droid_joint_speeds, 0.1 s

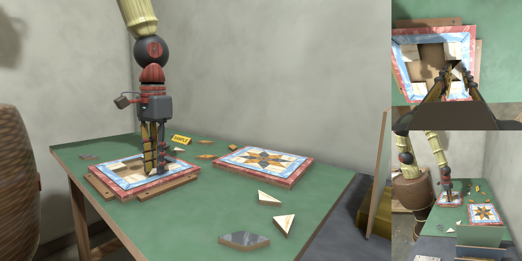R joints 18 14 43 105 0 18 -22, 444 -131 862, 0 0 -100, 7 -100 0, 27. Torso joints 288. Camera 206 -588 1059, 62 76 -20, 77 -63 0

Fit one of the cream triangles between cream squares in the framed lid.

[0.00, 0.07, -0.11, 0.07, 0.00, -0.03, 0.00, 0.83, 0.000]
